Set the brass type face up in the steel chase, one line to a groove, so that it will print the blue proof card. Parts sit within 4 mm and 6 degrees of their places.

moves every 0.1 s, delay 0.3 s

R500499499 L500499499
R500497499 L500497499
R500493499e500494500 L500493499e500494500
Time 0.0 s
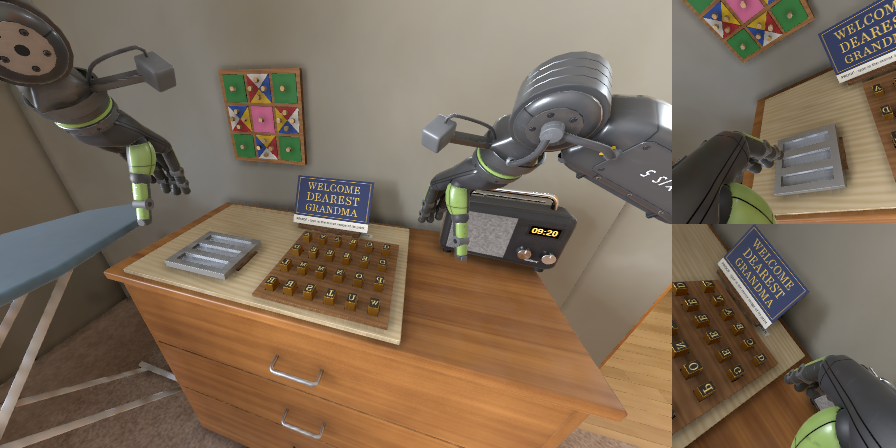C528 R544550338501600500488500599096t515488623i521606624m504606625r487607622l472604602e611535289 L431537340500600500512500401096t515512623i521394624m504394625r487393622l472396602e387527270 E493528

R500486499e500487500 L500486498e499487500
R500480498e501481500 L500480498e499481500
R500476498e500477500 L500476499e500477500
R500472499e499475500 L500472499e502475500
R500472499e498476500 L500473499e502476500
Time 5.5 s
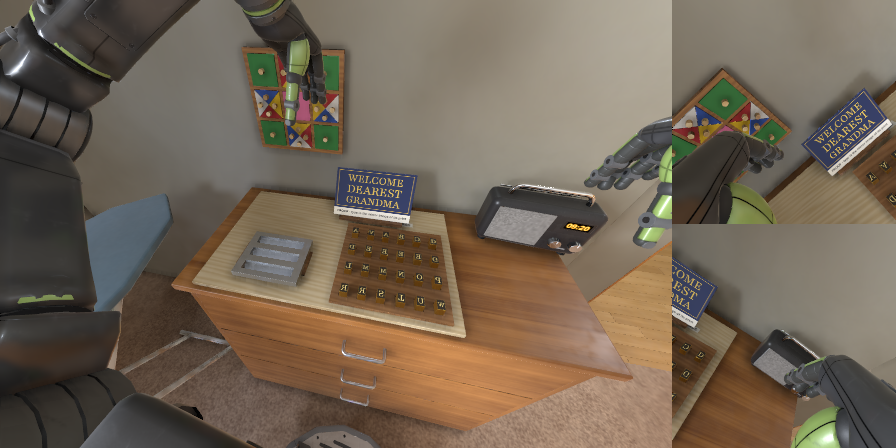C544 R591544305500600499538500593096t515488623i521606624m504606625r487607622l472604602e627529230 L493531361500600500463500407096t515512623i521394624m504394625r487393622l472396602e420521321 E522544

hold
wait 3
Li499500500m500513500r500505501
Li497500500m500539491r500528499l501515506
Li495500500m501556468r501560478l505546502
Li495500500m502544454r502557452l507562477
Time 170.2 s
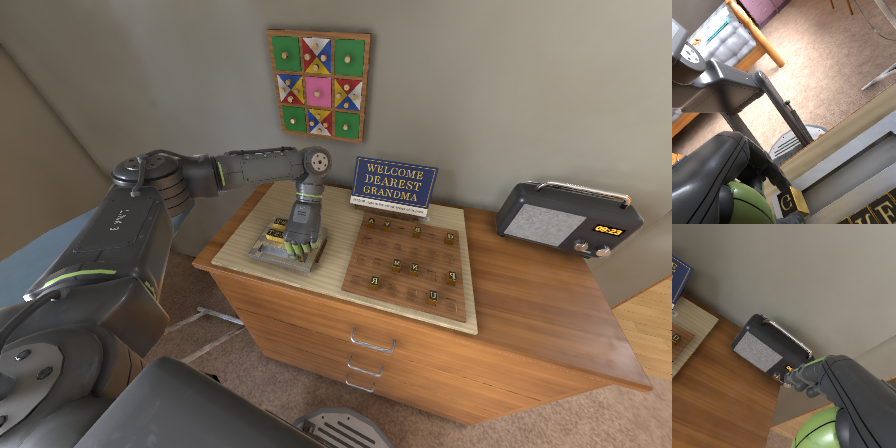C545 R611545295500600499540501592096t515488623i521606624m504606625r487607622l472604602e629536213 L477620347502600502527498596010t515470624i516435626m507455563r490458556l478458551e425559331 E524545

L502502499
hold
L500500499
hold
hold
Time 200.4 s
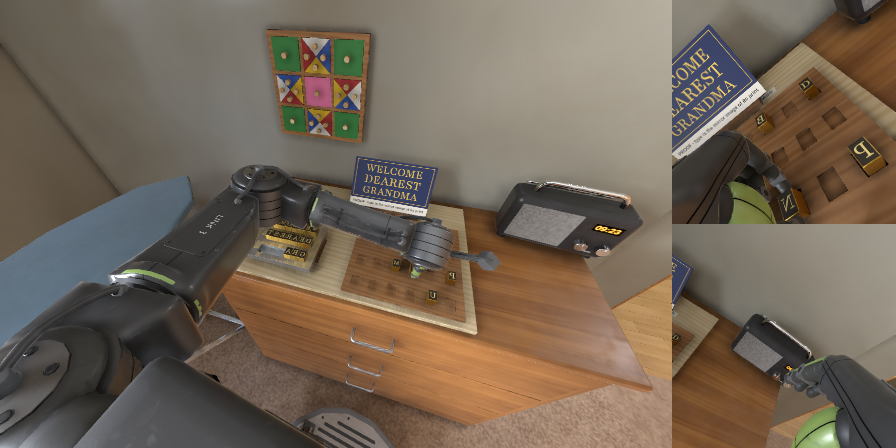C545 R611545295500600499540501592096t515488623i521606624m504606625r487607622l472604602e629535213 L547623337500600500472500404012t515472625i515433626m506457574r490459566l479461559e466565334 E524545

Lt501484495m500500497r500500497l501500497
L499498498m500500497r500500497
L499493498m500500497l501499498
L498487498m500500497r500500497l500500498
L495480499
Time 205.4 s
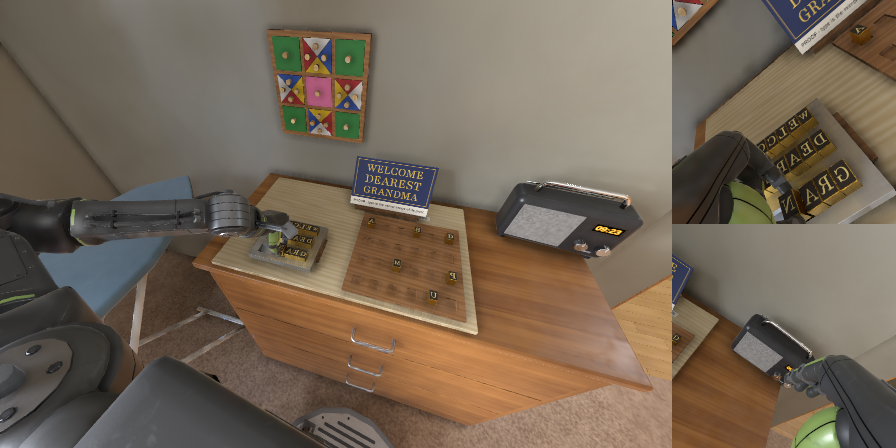C545 R611545295500600499540501592096t515488623i521606624m504606625r487607622l472604602e630535213 L464620351500600499472499404011t516473624i515438626m506455563r490458556l478459551e386556302 E524545

L501500499
hold
hold
Lt502486496i502514496r499499500
L500499499t501494499i501505499r500499500
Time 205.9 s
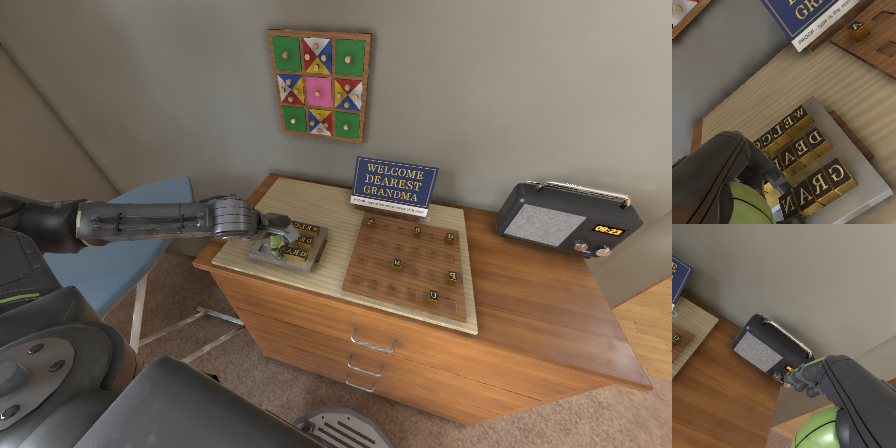C545 R611545295500600499540501592096t515488623i521606624m504606625r487607622l472604602e630535214 L465622351499600499472499404011t516473624i515438626m506455563r490458556l478459551e387556303 E524545

Lt500501500i500499500r500501500
Lt500503500i500497500r500501500
Lt500505500i500496500
L500498499t500505500i500493499m500501504r500502502l500501503
L500493499t500501500i500496499r500501506
L500487499t500498500m500500506r500500505l501503504
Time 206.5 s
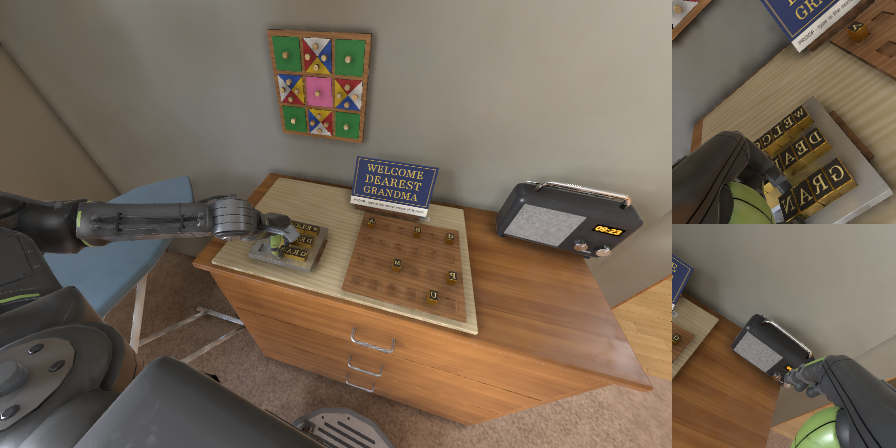C545 R611545295500600499540501592096t515488623i521606624m504606625r487607622l472604602e630535214 L465622351500600499472499404015t515475624i515435626m506455563r490458556l478459551e387556303 E524545

L504484499m500500506r500500503l501501505
L509483500m500500503r500500502e505495508
L518486501m500500502r500500502l500499503e511495516
L527490502m500500502r500500502l500500502
L537496502r500500502
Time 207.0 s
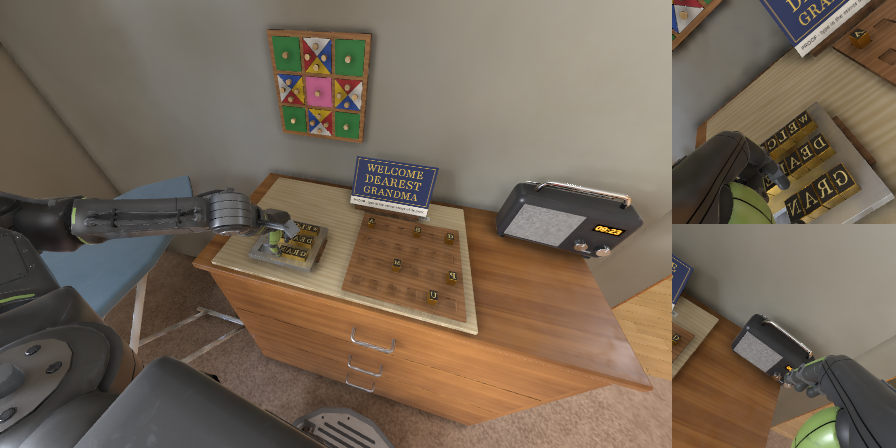C545 R611545295500600499540501592096t515488623i521606624m504606625r487607622l472604602e630535214 L466617351500600499472499404018t516476624i515430625m506456571r490459562l479461557e388555304 E524545

L544498504m500500502r500500502
L549499504
L551499504
L552498503e549502530
L552498503e551499526
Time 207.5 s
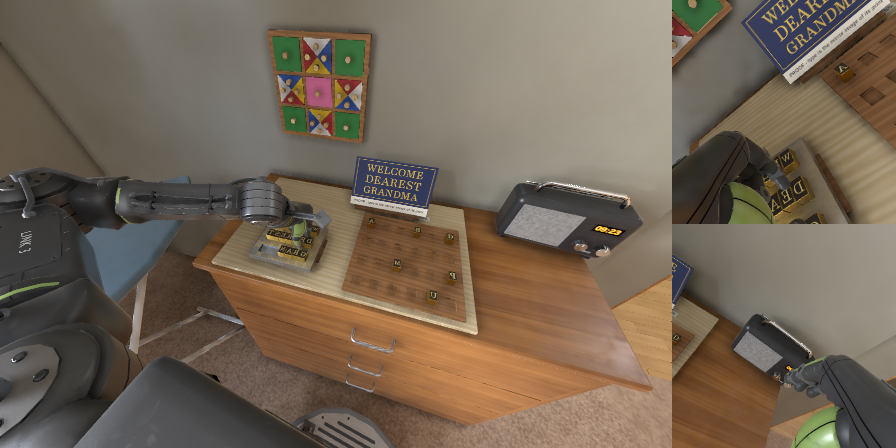C545 R611545295500600499540501592096t515488623i521606624m504606625r487607622l472604602e630535213 L484614353499600499472499404017t516476624i515430625m506457573r490460565l478461560e404556321 E524545

L552499504e551501521
Re500502503 L551499504e552502516
L552498504501500499500e552501513
L551500504e550502509
Re500498500 L551497504
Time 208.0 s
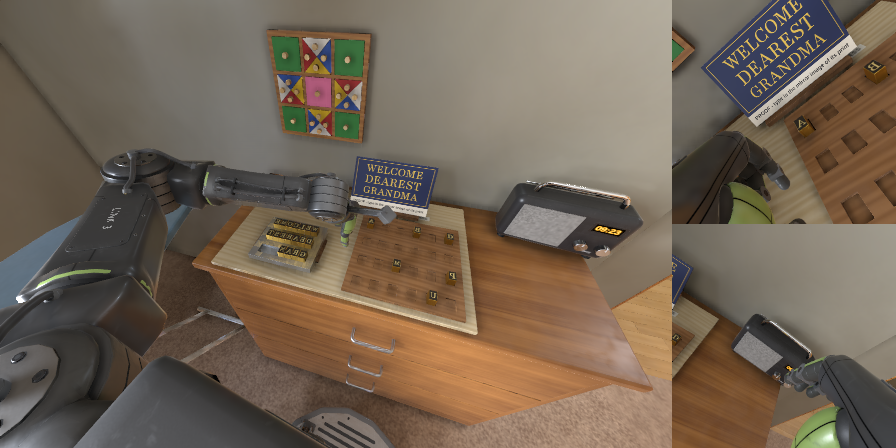C545 R611546295500600499540500592096t515488623i521606624m504606625r487607622l472604602e629536213 L512615355499600499472499404017t516476624i515430625m507457574r490459566l478461560e432558334 E524545

L551498504
L551499504
L551501503
L551499504
L550499504
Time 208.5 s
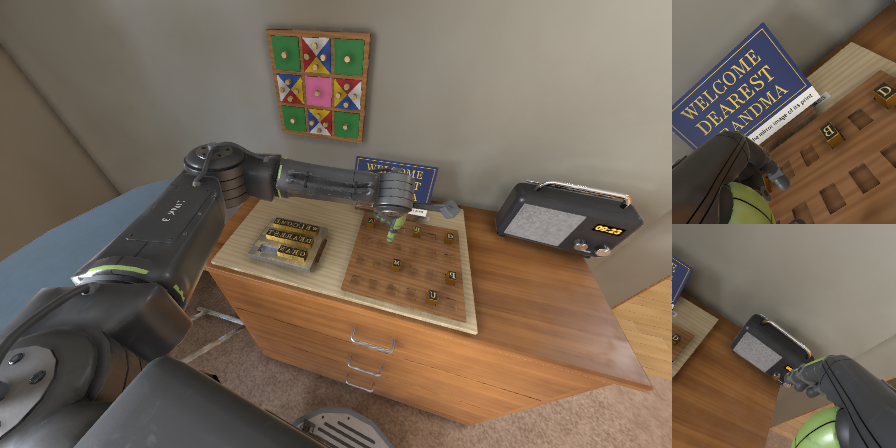C545 R611545295500600499540500592096t515488623i521606624m504606625r487607622l472604602e629536214 L540614358499600500472500404017t516476624i515430625m507457574r490459566l478461560e459557336 E524545

L545500504500500499500
L541501503
L532504503
L524506502
L515506502
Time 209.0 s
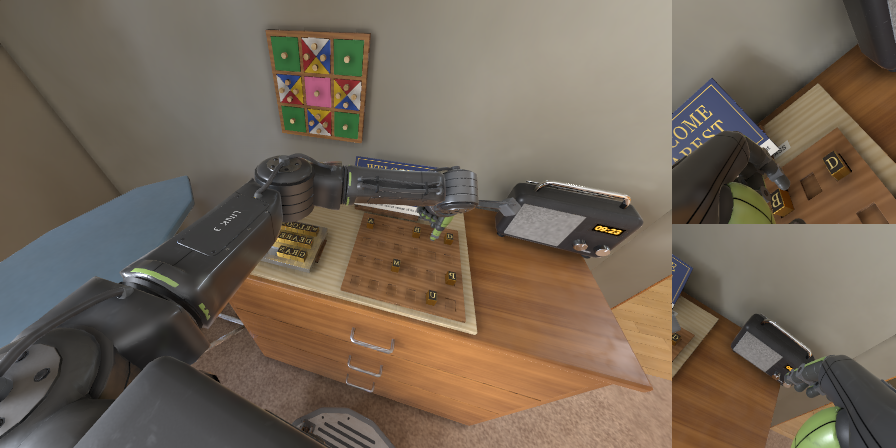C545 R611545295500600499540501592096t515488623i521606624m504606625r487607622l472604602e629536214 L567614361499600499472499404017t516476624i515430625m507457574r490459566l478461560e485559328 E524545

L508504501
L503501500
hold
hold
L498499500
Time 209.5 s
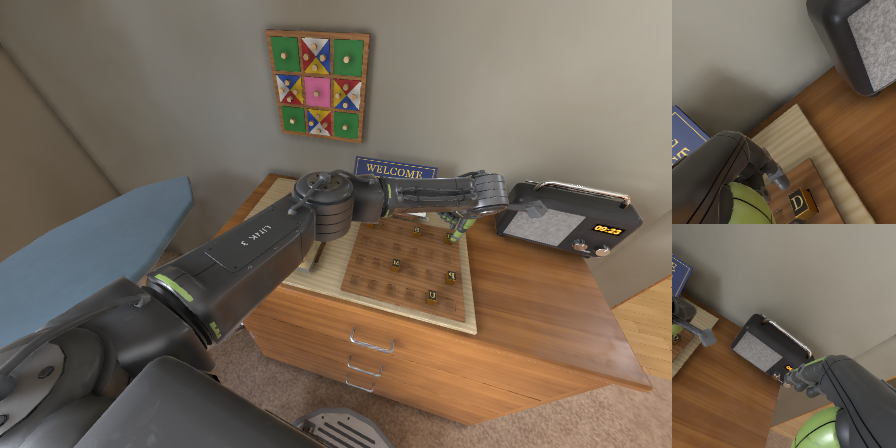C545 R611545295500600499540501592096t515488623i521606624m504606625r487607622l472604602e629536214 L577617362500600500472500404017t516476624i515430625m506457574r490459566l478461560e495561322 E524545

hold
hold
L498499500
L497499500
hold
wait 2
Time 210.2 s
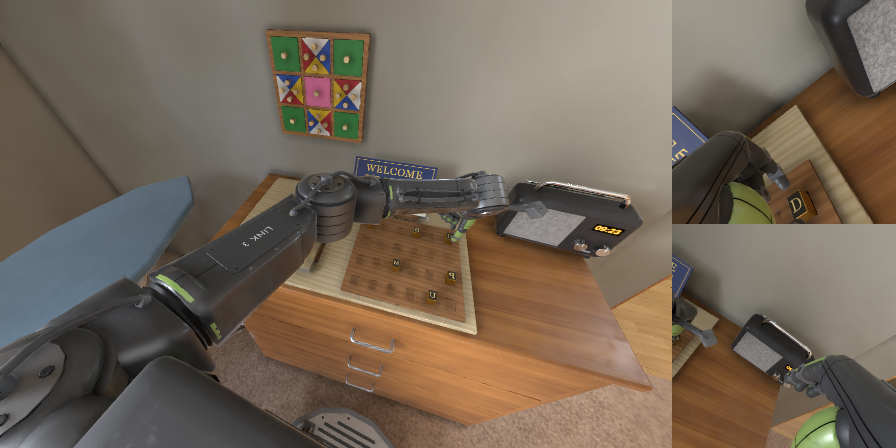C545 R611545295500600499540501592096t515488623i521606624m504606625r487607622l472604602e629536214 L577617362500600500472500404017t516476624i515430625m506457574r490459566l478461560e494561322 E524545

L498503501t499502500i499498500
L499508502
L499510502i500499500
L499510501e504503497
L498508500
L498505499
